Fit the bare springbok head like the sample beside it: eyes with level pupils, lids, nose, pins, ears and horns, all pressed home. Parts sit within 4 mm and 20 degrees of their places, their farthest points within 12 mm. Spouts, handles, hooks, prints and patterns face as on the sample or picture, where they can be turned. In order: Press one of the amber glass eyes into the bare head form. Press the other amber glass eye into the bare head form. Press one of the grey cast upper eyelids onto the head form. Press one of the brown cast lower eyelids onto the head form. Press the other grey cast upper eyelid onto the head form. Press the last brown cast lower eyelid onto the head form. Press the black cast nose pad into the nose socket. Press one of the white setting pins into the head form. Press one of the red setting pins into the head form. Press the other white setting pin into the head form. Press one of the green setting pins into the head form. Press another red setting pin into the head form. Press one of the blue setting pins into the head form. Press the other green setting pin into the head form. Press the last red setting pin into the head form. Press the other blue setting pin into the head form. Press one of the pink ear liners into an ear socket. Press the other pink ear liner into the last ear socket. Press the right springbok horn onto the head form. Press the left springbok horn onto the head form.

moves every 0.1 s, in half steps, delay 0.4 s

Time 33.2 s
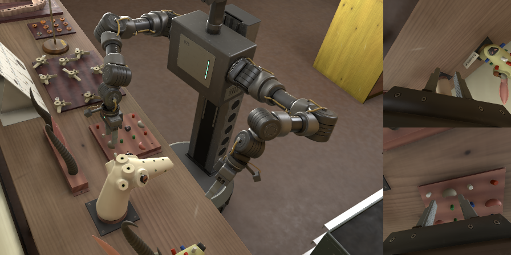C543 R452774515502600494447506584052e442687580 L544742431457586473463455418034e629690474

R500500500
hold
hold
hold
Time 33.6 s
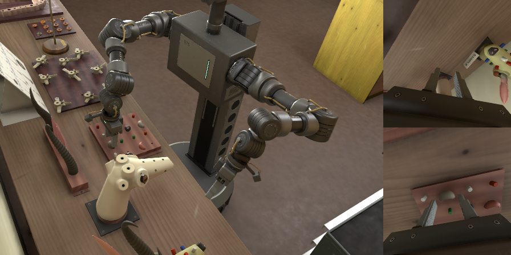C543 R451777516500600500446500584052e447690575 L544741431457586473463455418034e629690474

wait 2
R500508500
R500518500
R502528500
R502528500
R502522500
R500512500
hold
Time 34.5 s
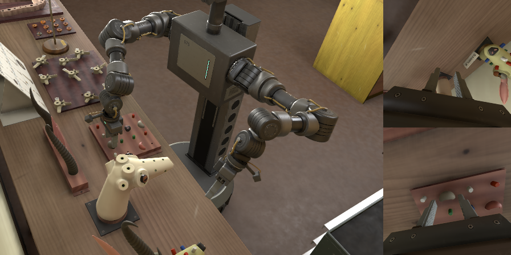C543 R451778516500600500446500584052e447691575 L544741431457586473463455418034e629690474

R500502502
R500500502500500500460
R500500500500500500460
R500500500500500500460
